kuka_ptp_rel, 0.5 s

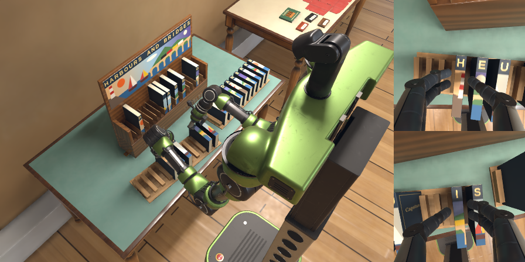R joints -4 6 101 33 -88 101, 550 -147 148, 20 -10 -98, -13 -99 8, 29, tips 0 -24 145, 12 23 146, -12 23 146. L joints -10 13 91 35 -91 92, 579 85 147, 22 5 -97, -13 -99 -8, 30, tips 0 24 145, 12 -23 147, -12 -23 146. Torso joints 717. Base. Camera -96 658 1480, 37 -47 -80, -78 -63 0

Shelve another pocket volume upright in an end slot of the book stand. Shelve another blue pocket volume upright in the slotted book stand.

R: PTP_REL {A1 1.00, A2 6.75, A3 -13.62, A4 2.07, A5 -2.88, A6 2.59}
R: GRIP(27.9)
R: SET_thumb({thumb_x 0.0, thumb_y 2.0, thumb_z 0.0})
R: SET_index({index_x 0.0, index_y -2.1, index_z 0.0})
R: SET_middle({middle_x 0.0, middle_y -1.2, middle_z 0.0})
L: PTP_REL {A1 0.38, A2 7.68, A3 -15.45, A4 0.61, A5 -2.63, A6 2.38}
L: GRIP(28.2)
L: SET_index({index_x 0.0, index_y 1.3, index_z 0.1})
